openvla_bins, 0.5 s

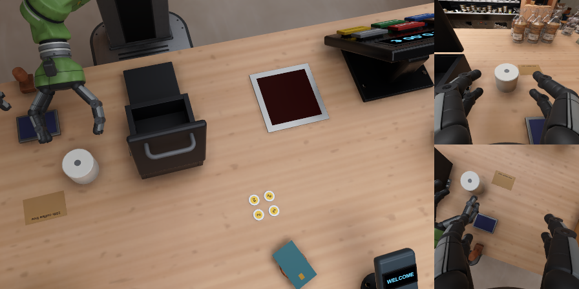R -456 -43 672, 11 56 82, -80 54 -27, 126, tips 18 -74 147, 18 74 147, -18 74 147, -18 -74 147. L -300 -26 778, 16 98 11, -97 17 -14, 89, tips 18 53 147, 18 -52 147, -18 -52 147, -18 52 147. Camera 827, 8 -33 -94

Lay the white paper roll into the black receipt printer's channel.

128 128 128 128 128 128 255 128 128 128 128 128 128 128 128 128 128 128 128 132 160 142 128 128 128 145 128 119 128 128 138 128 128 138 128 128 118 128
